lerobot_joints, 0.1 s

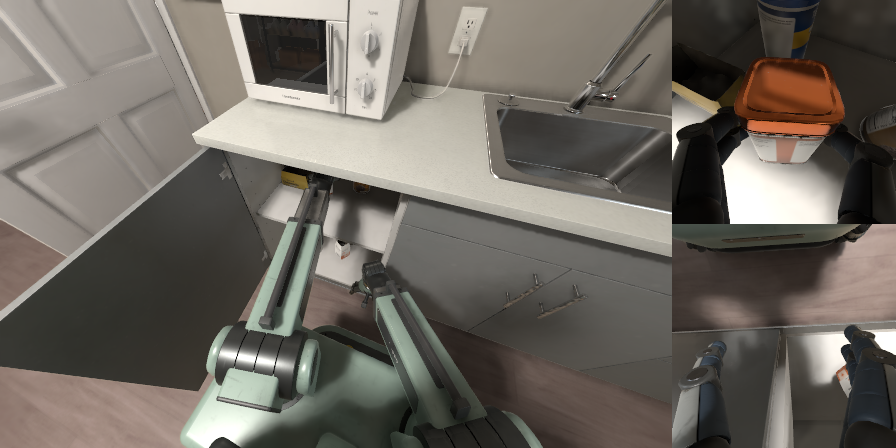R joints -33 67 6 -6 -63 -55, 403 35 370, 11 -4 -99, 0 100 -4, 126, tips 0 -75 146, 12 74 147, -12 74 147. L joints 13 88 106 -16 -40 111, 730 373 606, 69 34 -64, 44 -90 0, 67, tips 0 45 146, 12 -39 146, -12 -39 146. Torso joints 272. Camera 31 30 1237, 59 24 -77, 38 -93 0
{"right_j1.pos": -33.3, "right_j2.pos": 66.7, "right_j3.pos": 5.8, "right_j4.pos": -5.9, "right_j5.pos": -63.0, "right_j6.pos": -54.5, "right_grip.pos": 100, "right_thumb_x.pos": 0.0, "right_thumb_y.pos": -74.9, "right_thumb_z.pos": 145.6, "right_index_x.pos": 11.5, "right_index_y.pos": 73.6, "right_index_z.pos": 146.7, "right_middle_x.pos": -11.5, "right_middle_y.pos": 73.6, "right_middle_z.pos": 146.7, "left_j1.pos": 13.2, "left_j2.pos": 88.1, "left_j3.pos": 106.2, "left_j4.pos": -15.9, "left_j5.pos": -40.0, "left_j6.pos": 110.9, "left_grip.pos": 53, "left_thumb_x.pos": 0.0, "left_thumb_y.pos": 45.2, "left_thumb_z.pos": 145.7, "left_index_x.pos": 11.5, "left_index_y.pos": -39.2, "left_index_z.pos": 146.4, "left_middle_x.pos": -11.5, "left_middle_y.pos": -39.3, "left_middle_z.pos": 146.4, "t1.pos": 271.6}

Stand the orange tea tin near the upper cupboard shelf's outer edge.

{"right_j1.pos": -33.3, "right_j2.pos": 66.7, "right_j3.pos": 5.8, "right_j4.pos": -5.9, "right_j5.pos": -63.0, "right_j6.pos": -54.5, "right_grip.pos": 100, "right_thumb_x.pos": 0.0, "right_thumb_y.pos": -74.9, "right_thumb_z.pos": 145.6, "right_index_x.pos": 11.5, "right_index_y.pos": 73.6, "right_index_z.pos": 146.8, "right_middle_x.pos": -11.5, "right_middle_y.pos": 73.6, "right_middle_z.pos": 146.8, "left_j1.pos": 13.6, "left_j2.pos": 87.7, "left_j3.pos": 96.7, "left_j4.pos": -14.5, "left_j5.pos": -37.7, "left_j6.pos": 108.8, "left_grip.pos": 42, "left_thumb_x.pos": 0.0, "left_thumb_y.pos": 17.1, "left_thumb_z.pos": 140.7, "left_index_x.pos": 11.5, "left_index_y.pos": -16.0, "left_index_z.pos": 142.3, "left_middle_x.pos": -11.5, "left_middle_y.pos": -16.5, "left_middle_z.pos": 142.3, "t1.pos": 271.7}
